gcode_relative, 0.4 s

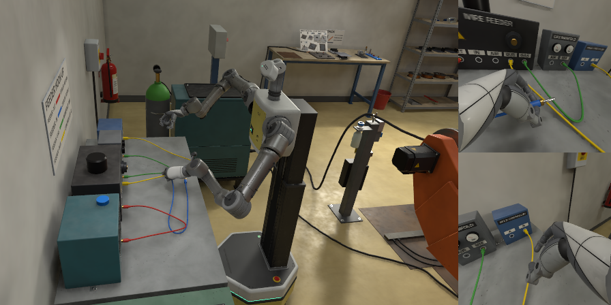R 571 -420 1013, 47 48 -74, 71 -71 -1, 13, tips 16 30 122, 18 72 123, 7 46 80, -11 44 71. L 566 -33 910, 9 -68 -73, -100 -8 -5, 2, tips 17 -37 122, 19 -63 123, 7 -47 70, -10 -45 63. Base. Camera 716 1667 2019, -23 -84 -48, -97 21 9

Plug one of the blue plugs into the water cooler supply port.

T2 G91 G1 X0.7 Y4.6 Z7.4 A0.3 B0.0 C0.5 S0.2
T2 M100 (middle) 0.0 -1.0 -1.4
T2 M100 (ring) -0.6 -1.6 -1.5
